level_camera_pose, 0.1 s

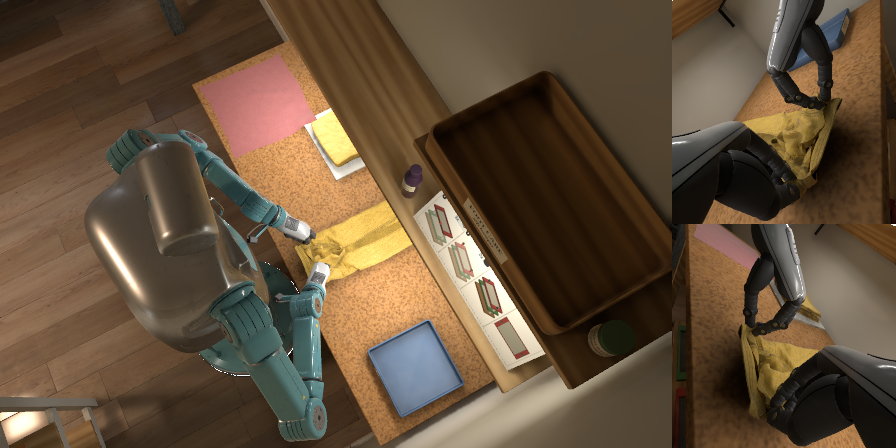R -59 1645 351, 2 100 6, 36 -6 93, 0, tips 17 42 122, 21 57 125, 4 58 125. L -116 1647 474, 6 100 -2, -97 6 23, 0, tips 16 -43 122, 20 -58 125, 4 -56 124. Base. Camera 1698, -1 95 30, 100 1 0
R485911338502600506536494593000t500500500i500500500m500500500 L471912368506600498403506523000t500500500i500500500m500500500 B500500500

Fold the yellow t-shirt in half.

R489906339502600507537493593000t502522490i498483493m500493497 L474907370507600499402507521000t503479490i500520492m501505498
